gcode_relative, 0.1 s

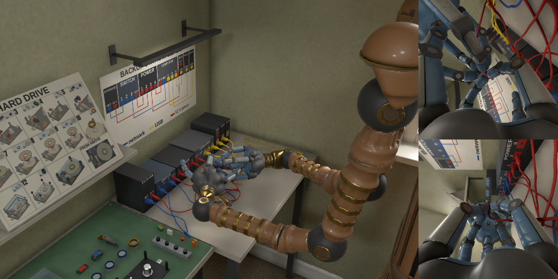R 660 -14 136, 75 66 1, -46 54 -71, 12, tips 0 -12 179, 21 0 179, 0 20 179, -22 0 178. L 689 -2 135, 43 -90 0, 0 1 -100, 3, tips 0 10 162, 116 0 177, 1 -12 161, -116 0 177. Base. Camera -12 1165 1011, 45 -74 -49, -85 -52 0

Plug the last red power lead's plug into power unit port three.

T1 G91 G1 X0.0 Y0.0 Z0.0 A0.0 B0.0 C0.0 S8.1
T1 M100 (thumb) 0.0 -2.0 -0.8
T1 M100 (index) -3.5 0.0 -1.2
T1 M100 (middle) 0.0 -3.4 -1.2
T1 M100 (ring) 2.4 0.1 -1.2
T2 G91 G1 X0.0 Y0.0 Z0.0 A0.0 B0.0 C0.0 S0.0
